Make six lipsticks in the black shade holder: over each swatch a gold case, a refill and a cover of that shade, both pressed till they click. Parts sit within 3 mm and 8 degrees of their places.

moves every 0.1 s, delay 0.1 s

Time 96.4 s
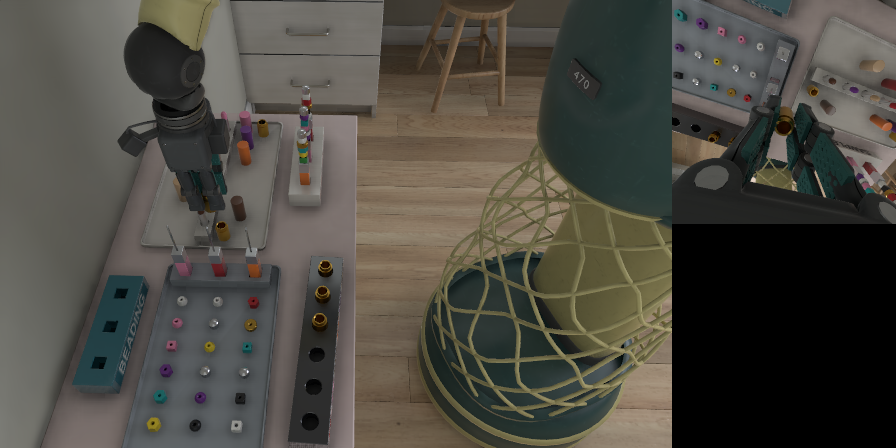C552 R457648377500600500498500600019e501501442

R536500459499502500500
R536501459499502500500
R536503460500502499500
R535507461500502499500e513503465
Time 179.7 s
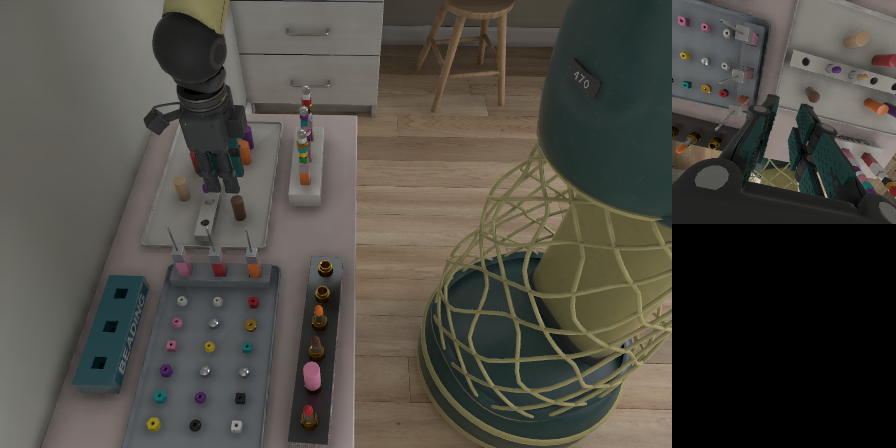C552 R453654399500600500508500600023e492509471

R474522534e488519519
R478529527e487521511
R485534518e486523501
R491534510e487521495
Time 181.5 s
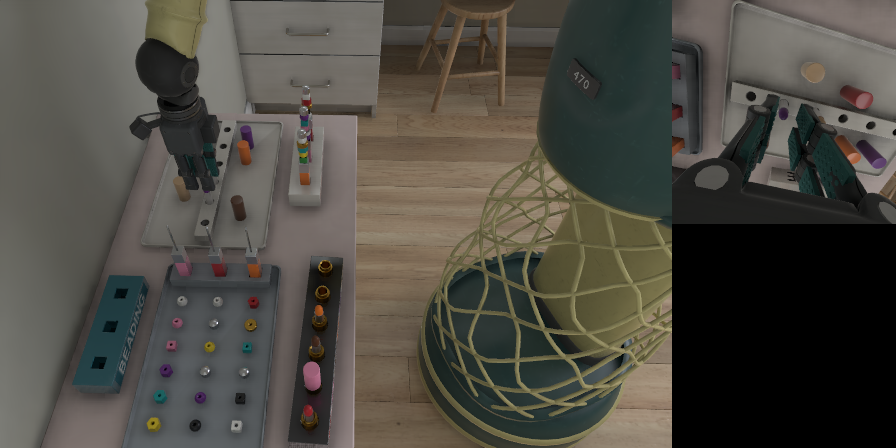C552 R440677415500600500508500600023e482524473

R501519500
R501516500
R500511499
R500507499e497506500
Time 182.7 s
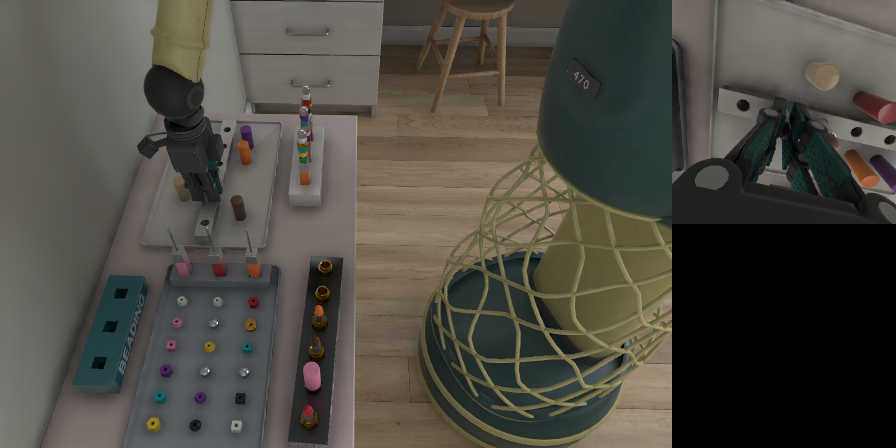C552 R440685415500600500508500600008e479530471

hold
R500496500
R500489500
R501476498
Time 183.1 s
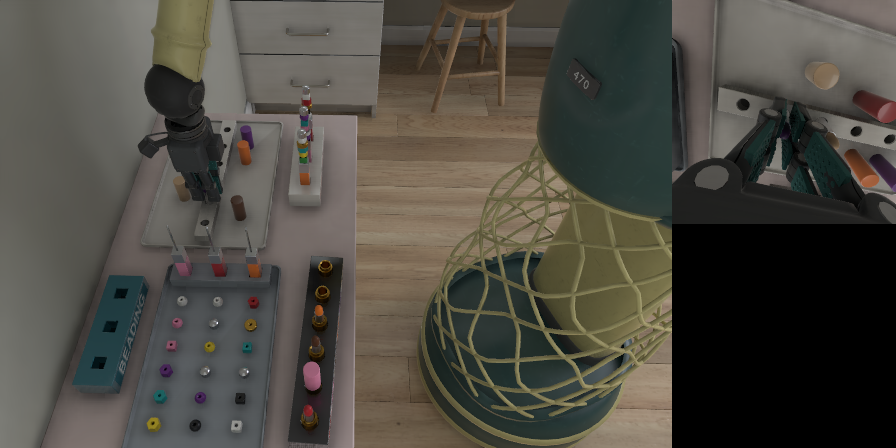C552 R440684415500600500508500600008e480528471

R504462496e513476511
R508455492e516472511
R513457487e517472505
R520464481e516474496
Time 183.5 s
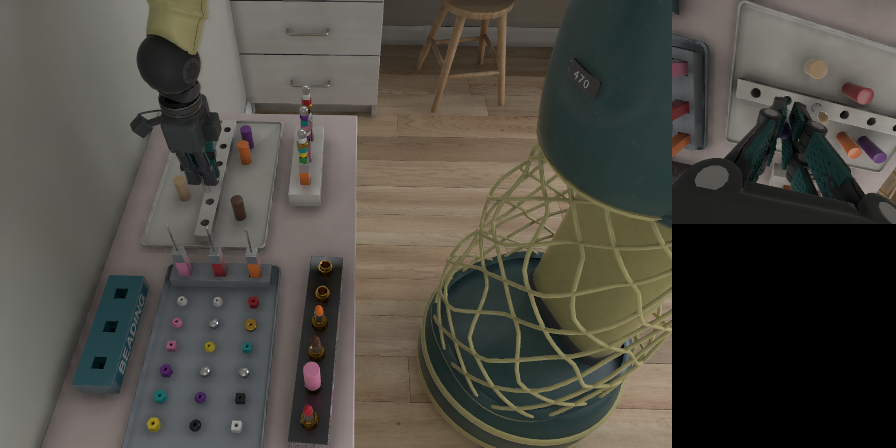C552 R443668412499600500508500600008e487516475

R527470473e516476488
R533476467e515478479
R536483464e513481473
R537490463e511485469
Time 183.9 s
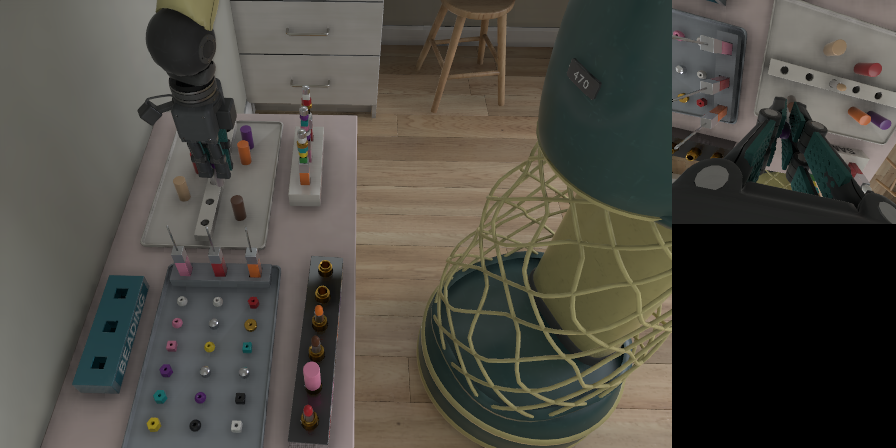C552 R455656400499600500508500600007e494506466

R538497463e510489465
R538499462e510491463
R539499461e511492462
R539500461e512493461
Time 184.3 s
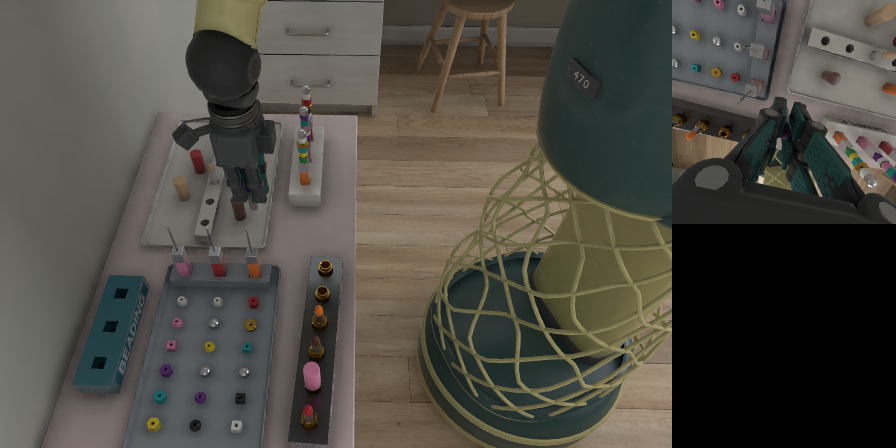C552 R472655384500600500508500600007e499501449

R539504463e513496460
R536510465e511500459
R533517468e509506457
R526524474e505511459
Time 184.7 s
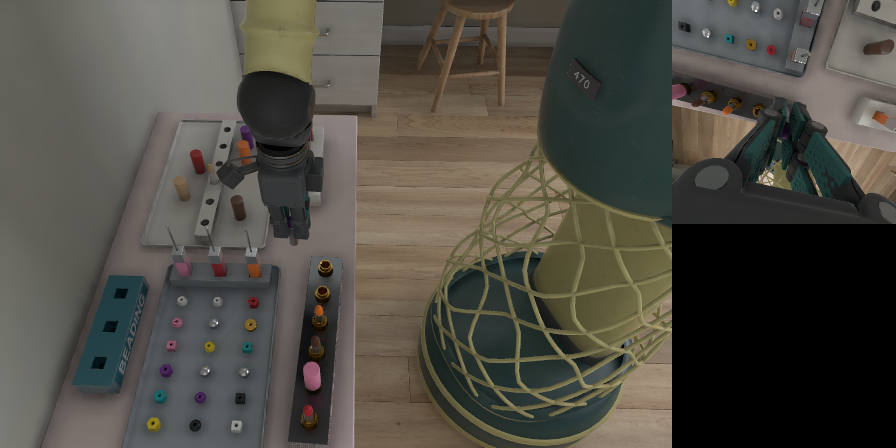C552 R488658368500600501508499600007e504501430

R518530482e502516463
R510529490e499516472
R504521497e498512482
R501511500e499506491
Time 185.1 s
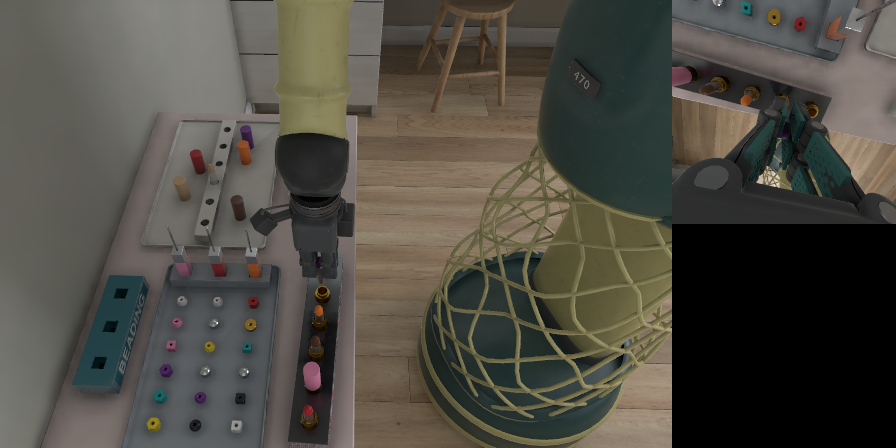C552 R495670361500600500508500600007e504507417

R500504500e500502497
hold
hold
hold
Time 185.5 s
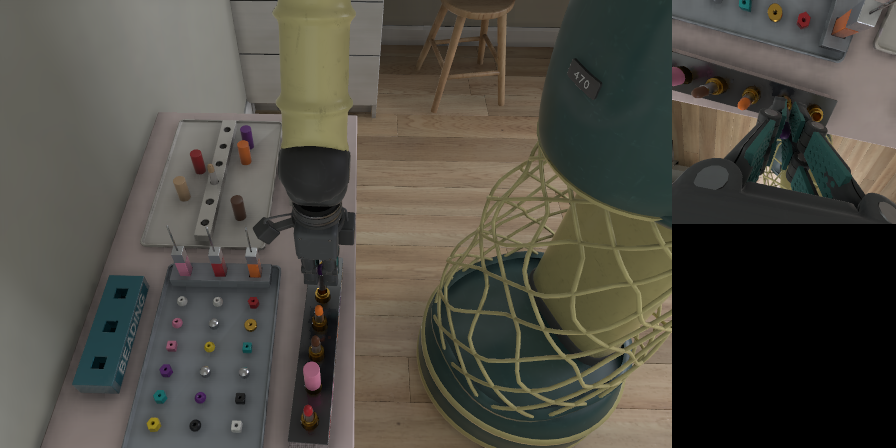C552 R495672361500600500508500600007e504508416

hold
R500503500
R500507500
R500509499
R500508499
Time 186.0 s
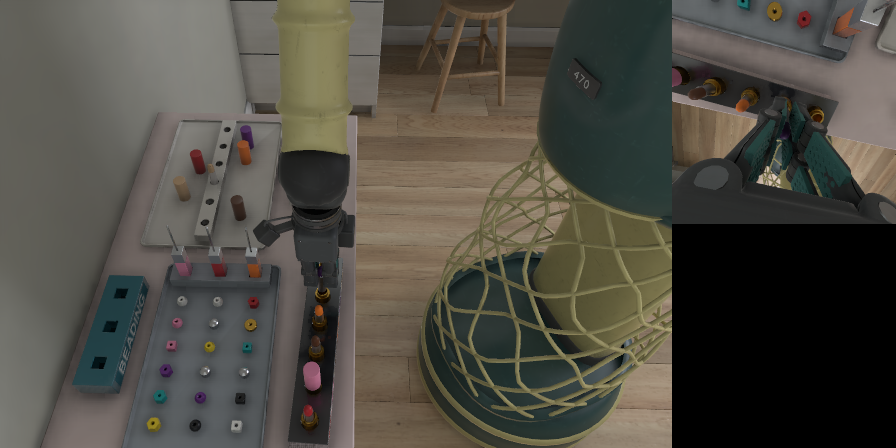C552 R495674361500600500508500600007e504510414

R500508500
R500509501
R500511501
R501511500
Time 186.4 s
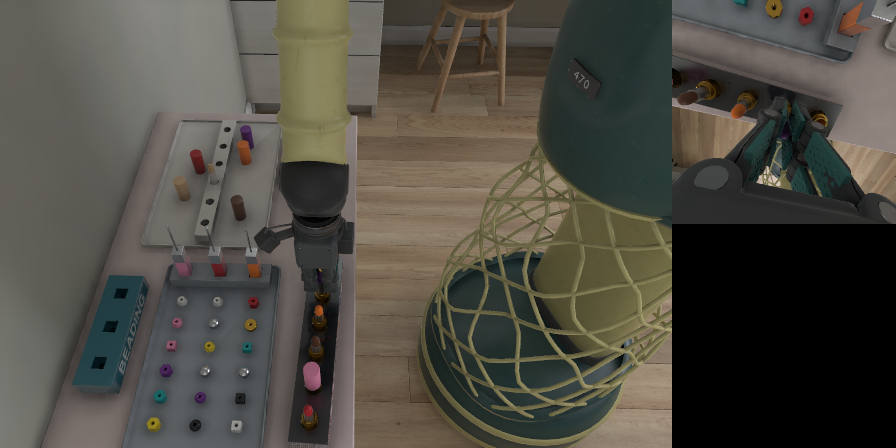C552 R495678361500600500508500600007e503512412

R501508499e499506494
R500506500e498504497
R500505500e499503497
R500504500e500502497
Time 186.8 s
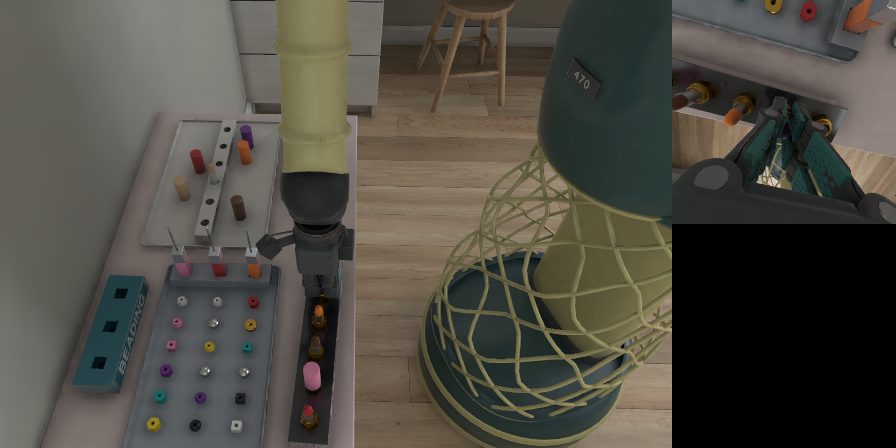C552 R495681361500600500508500600007e503514410

Re500502497
hold
hold
hold
R500502500
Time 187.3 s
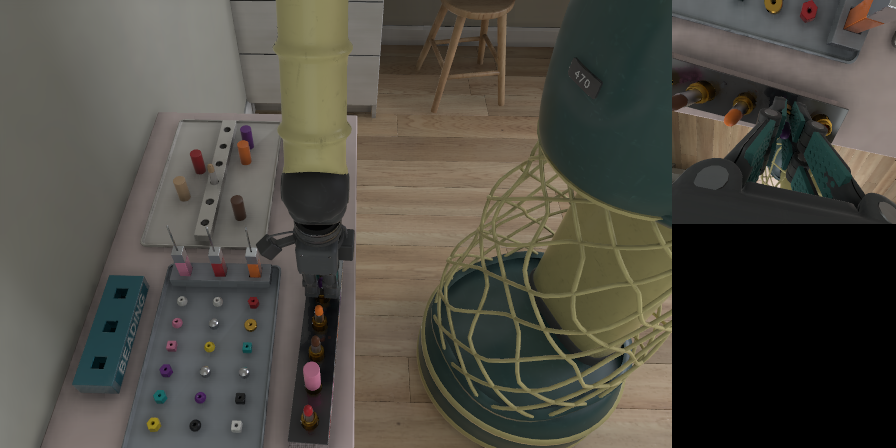C552 R495681361500600500508500600007e502514410

R500500500500500500515
hold
hold
hold
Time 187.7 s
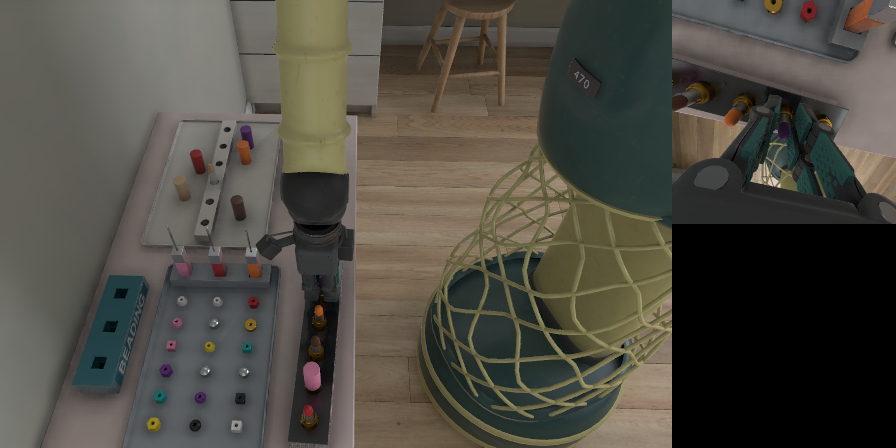C552 R495681361500600500508500600023e503514410

R500498500
R500492500
R500484500e502489511
R499471501e503482521
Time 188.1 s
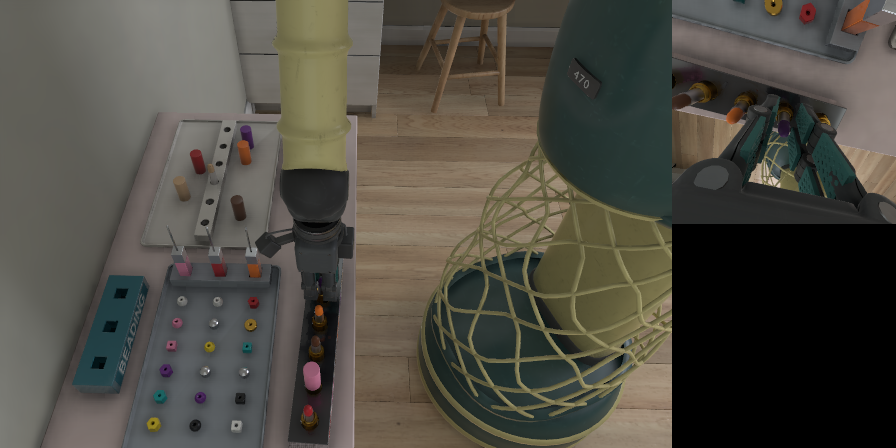C552 R495678361500600500508500600023e503512412

R497461504e504476531
R491459511e502476539
R485463518e498480545
R477472528e494487548
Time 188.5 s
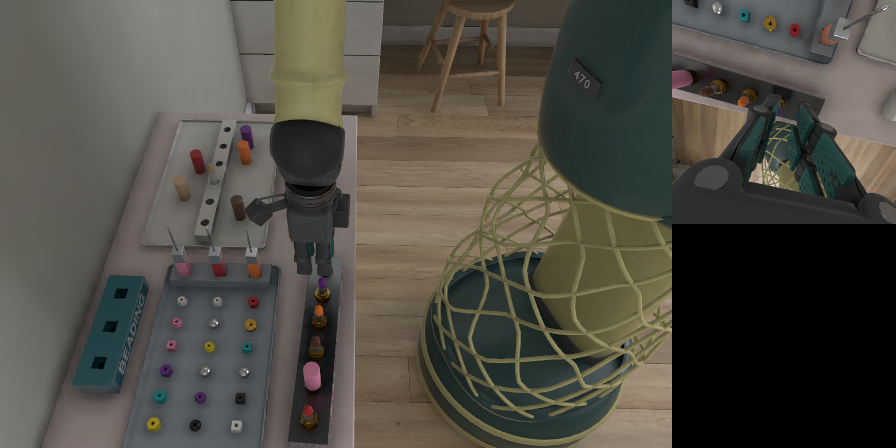C552 R491661366500600500508500600023e504501428

R472480535e491492549
R468488539e489498547
R467494540e488502544
R467499541e489505541
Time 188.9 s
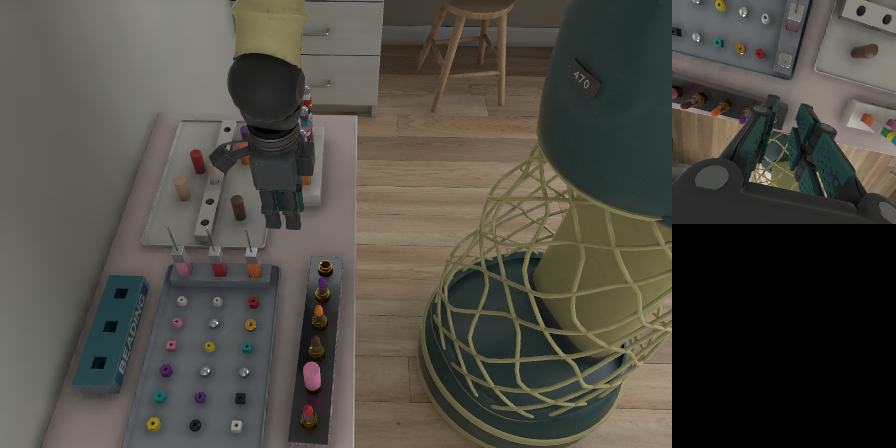C552 R478655382500600500508500600023e500500449

R467500540e490506539
R467500541e491507539
R467500541e493508539
R467501541e494509538
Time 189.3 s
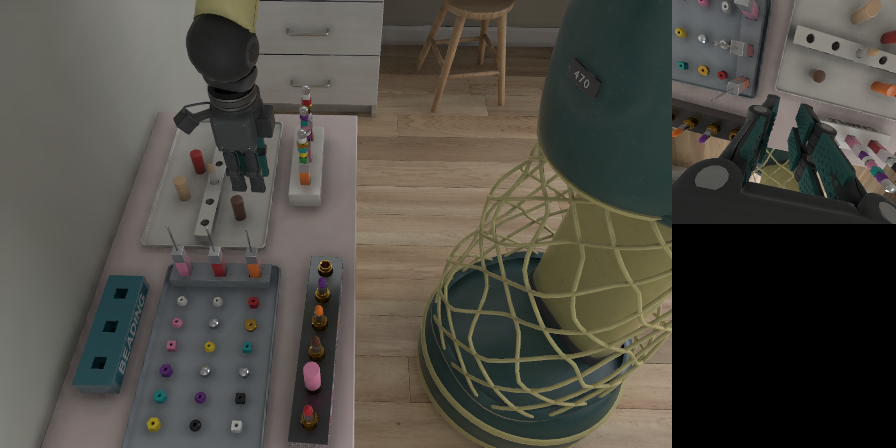C552 R463654400500600499508501600023e496503467

R467502541e494511536
R467506540e493513533
R469512539e492516528
R472520533e489520520
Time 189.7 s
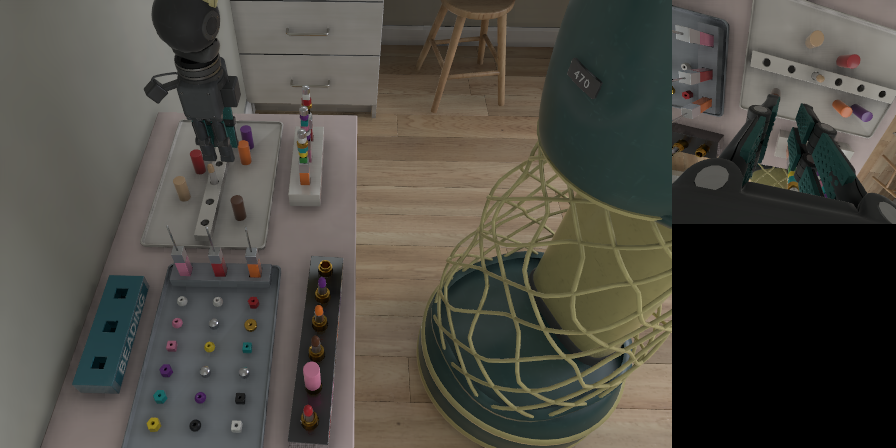C552 R449657418500600499508500600023e493509483

R477528527e487522512
R485533519e486522502
R491533511e487520495
R497525504e490514492
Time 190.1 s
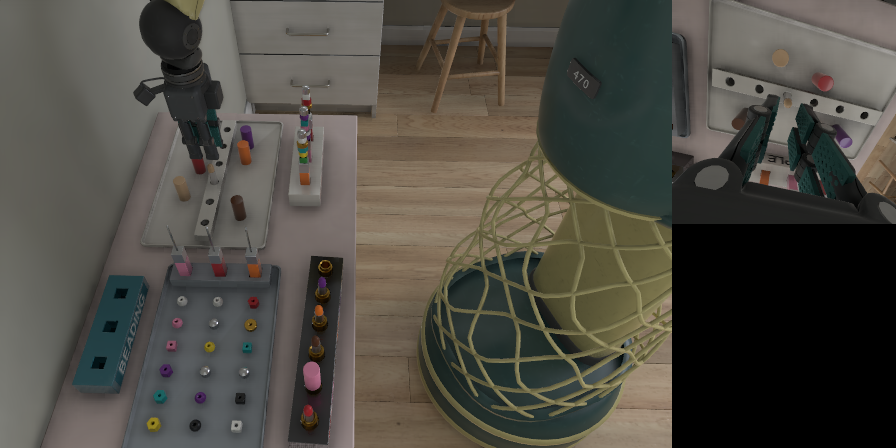C552 R441671427501600500508500600023e487519486

R499515501e494508493
R500506500e497503496
hold
hold
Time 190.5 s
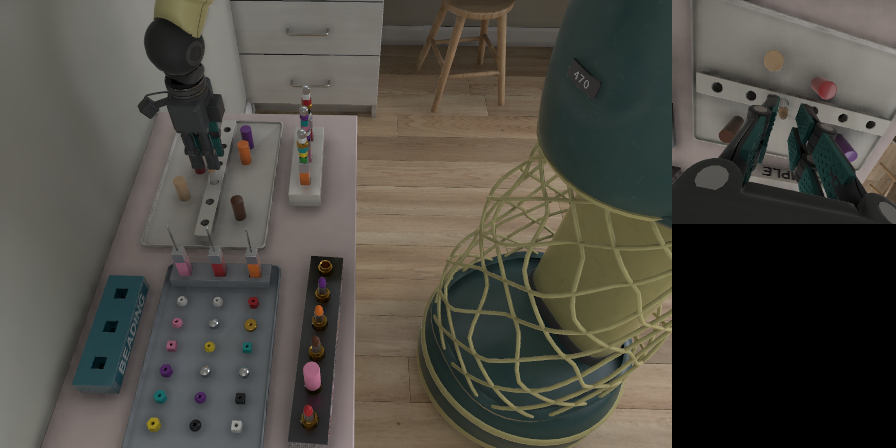C552 R441675427500600500508500600023e485522484

hold
R500505499
R500512500
R501518500
R501520500
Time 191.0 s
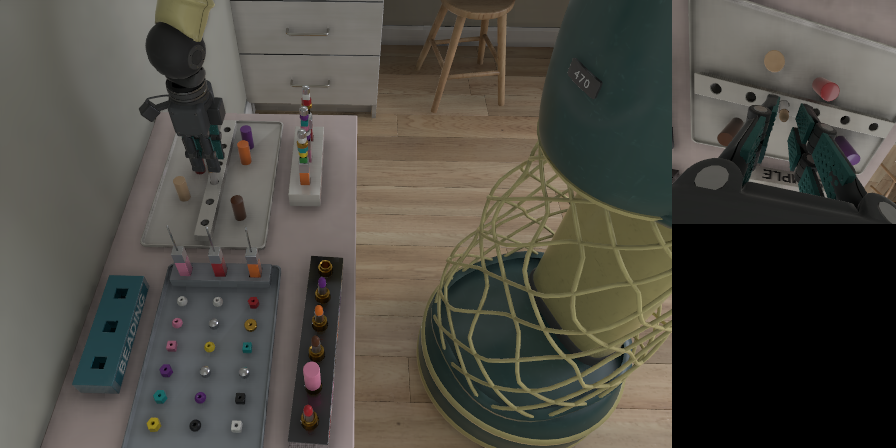C552 R441678427500600500508500600023e483524482

R501517500
R500511500e496507497
R500506500e497505499
R500502500e499502500
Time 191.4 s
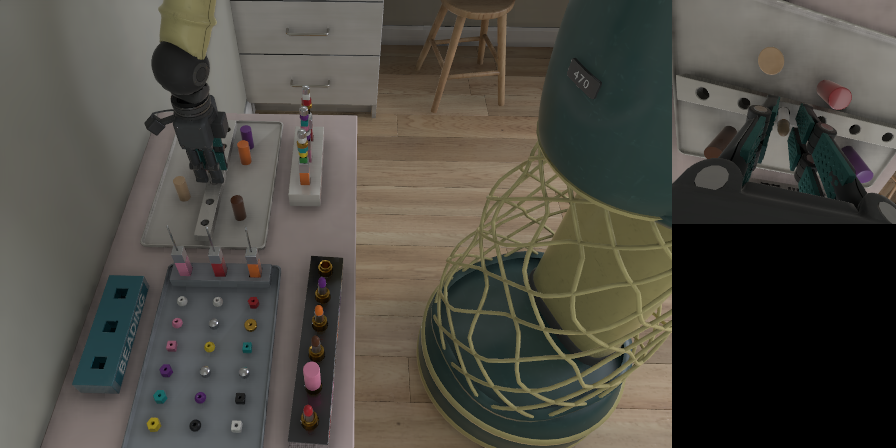C552 R441685427500600500508500600023e481528480

Re500501500
R501500499
R500500499500500500477
hold
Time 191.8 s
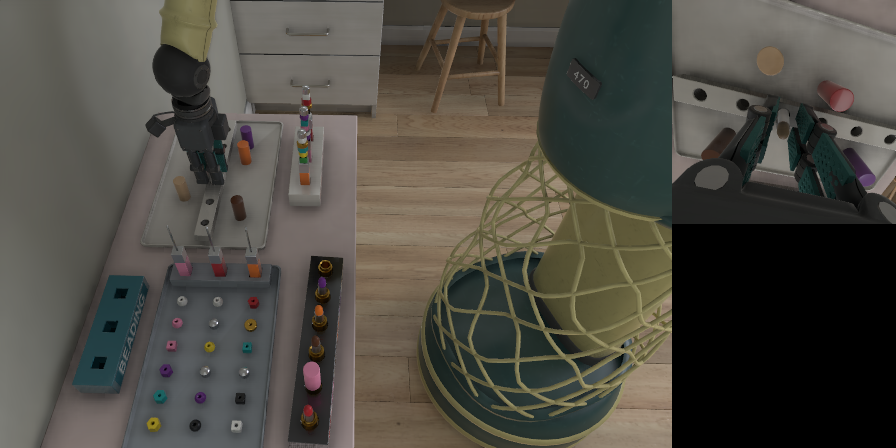C552 R441685427500600500508500600023e481528480

R500499500
hold
hold
hold
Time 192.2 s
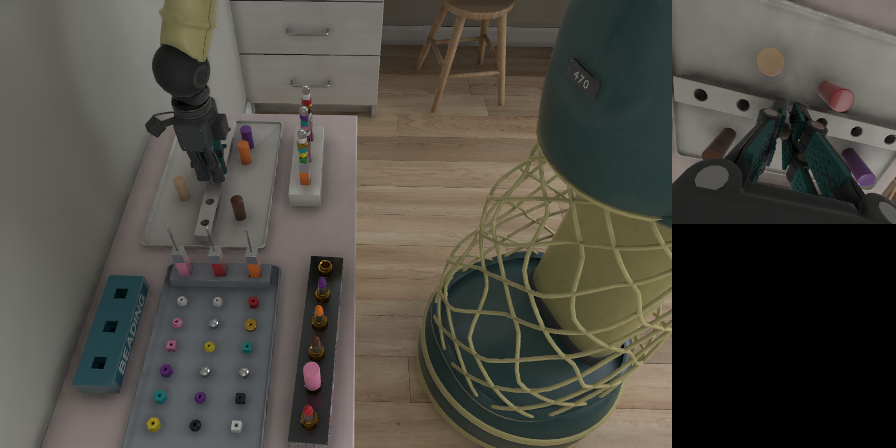C552 R441685427500600500508500600008e481528480

R500496500
R500490500
R502480499
R503470497e511481509
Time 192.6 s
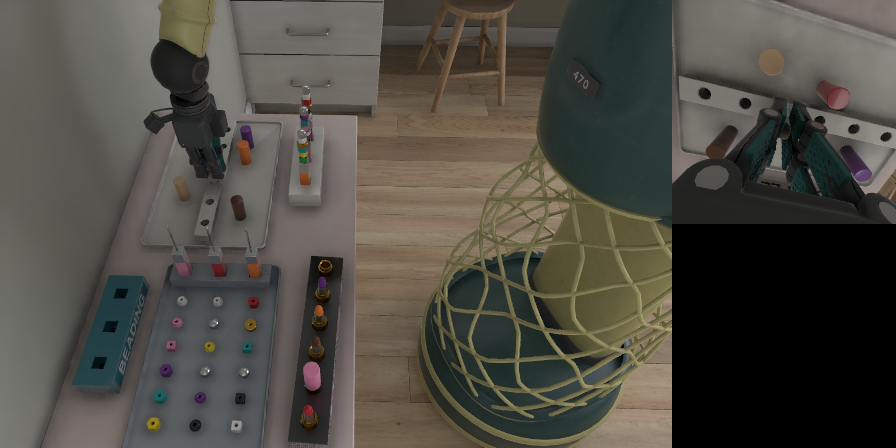C552 R441681427500600499508501600007e483525481

R510468490e513478504
R520475480e511479491
R529484472e509480477
R534492466e507483468
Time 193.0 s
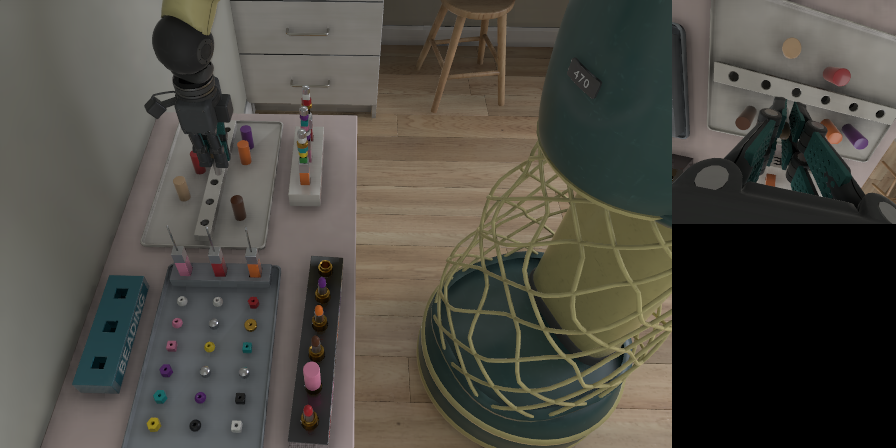C552 R449670420500600500508500600007e488515478

R537498463e506487463
R537499463e507488460
R537499464e508489459
R537499464e510490459
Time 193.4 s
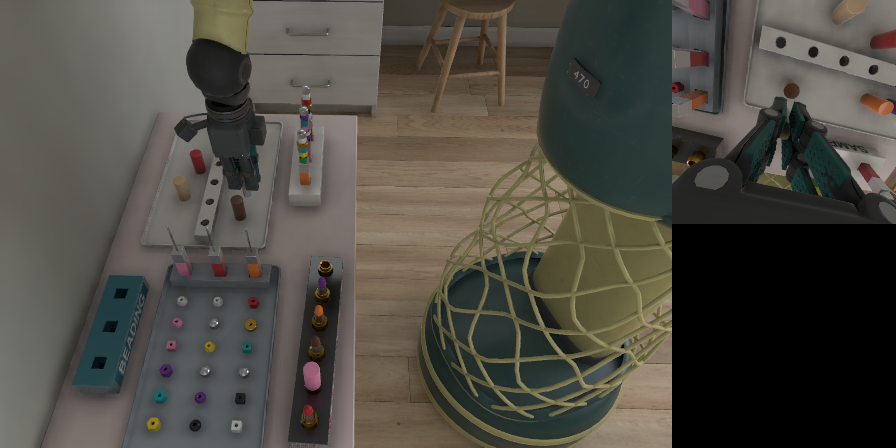C552 R465670404500600500508500600007e491509460

R537500464e511491458
R537500464e512492458
R537500463e514493458
R537500464e516494459
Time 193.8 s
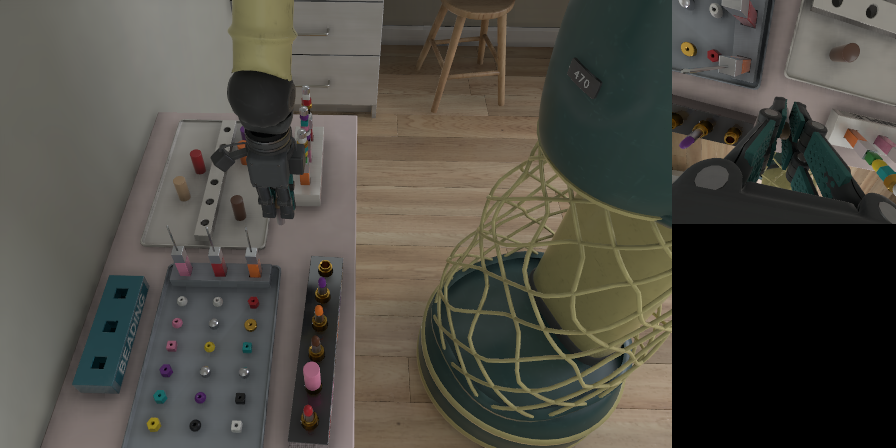C552 R481670388500600500508500600007e497505440

R535500466e516495462
R530500471e514497467
R523502478e510499475
R514504487e505502484
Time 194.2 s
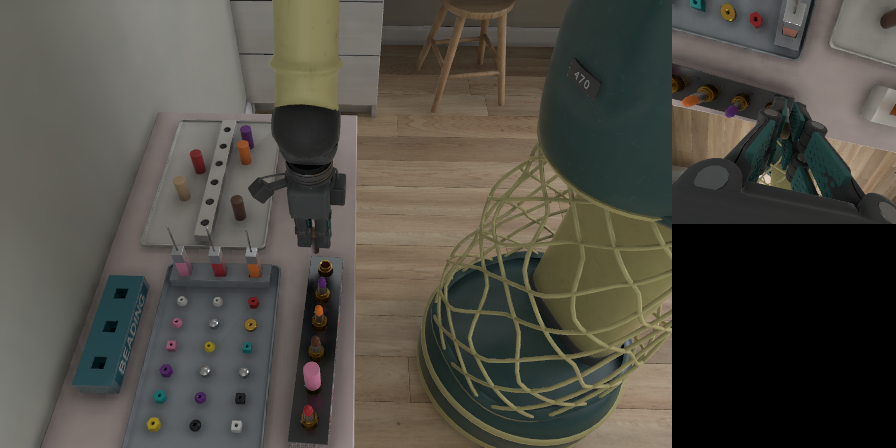C552 R494670375500600500508500600007e504504424

R507504493e502503491
Re500502497
hold
R500500500
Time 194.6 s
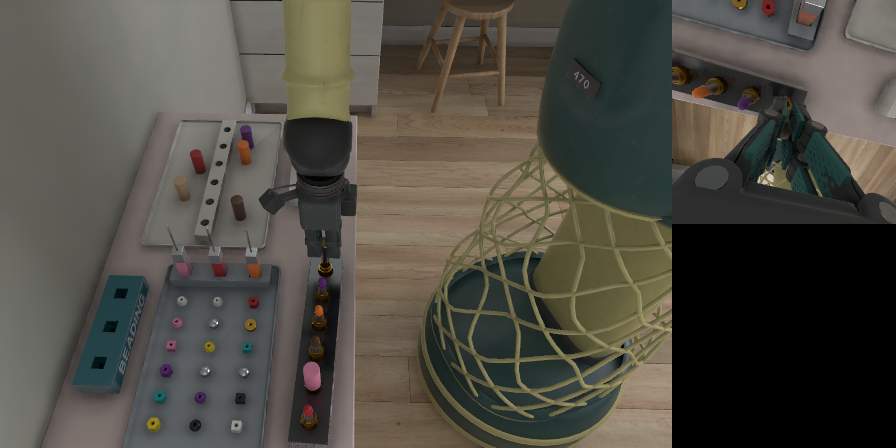C552 R496671374501600500508500600007e504504422

hold
hold
R500504500e500502497
R500507500e499505494
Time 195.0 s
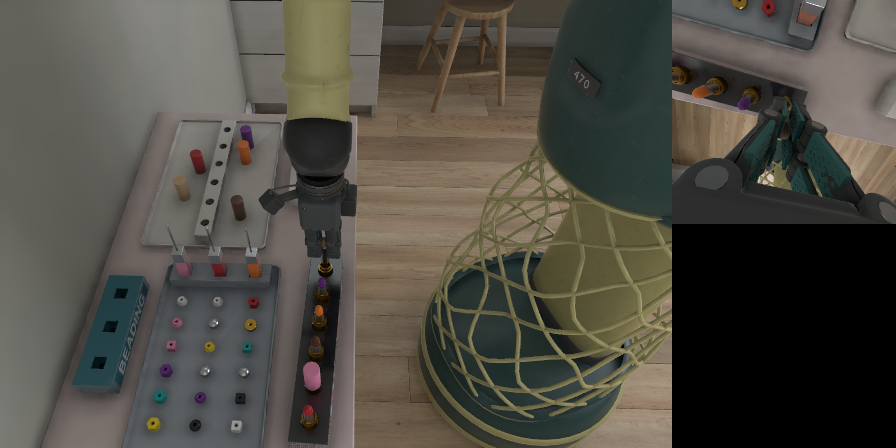C552 R496672374501600500508500600007e504505421

R500508500500500501500e499505493
R500507500e499504493
R501508500e499506492
R501510500e499507491
